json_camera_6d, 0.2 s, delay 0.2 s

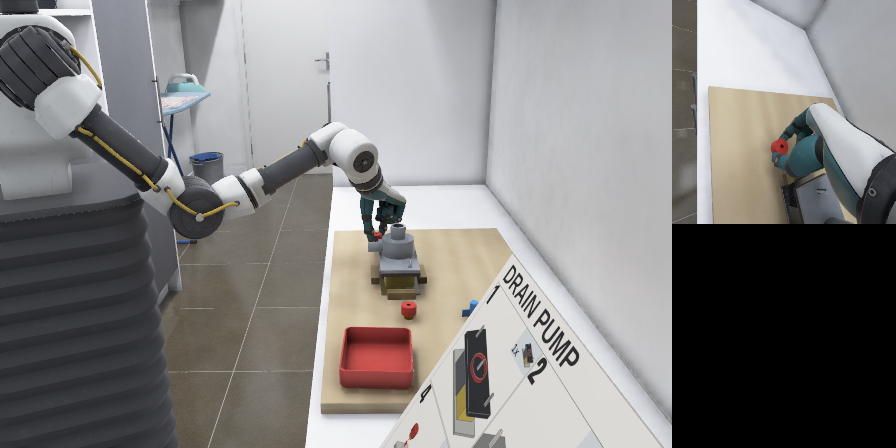R 86 22 1262, -2 94 34, 64 -25 73, 9, tips 15 30 124, 15 63 126, 7 45 63, -10 43 56, -22 41 51. Base. Camera 1390, -3 -94 -33
{"arm": {"position": [0.086, 0.022, 1.262], "rotation": [-0.769, -0.233, 0.595, 0.639, -0.255, 0.726], "gripper": 0.009, "thumb": [0.015, 0.030, 0.124], "index": [0.015, 0.063, 0.126], "middle": [0.007, 0.045, 0.063], "ring": [-0.010, 0.043, 0.056], "little": [-0.022, 0.041, 0.051]}, "base": [0.000, 0.000, 0.000]}

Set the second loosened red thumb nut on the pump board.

{"arm": {"position": [0.085, 0.036, 1.272], "rotation": [-0.769, -0.234, 0.595, 0.639, -0.256, 0.725], "gripper": 0.000, "thumb": [0.016, 0.045, 0.120], "index": [0.018, 0.047, 0.120], "middle": [0.007, 0.045, 0.063], "ring": [-0.010, 0.043, 0.056], "little": [-0.021, 0.041, 0.051]}, "base": [0.000, 0.000, 0.000]}
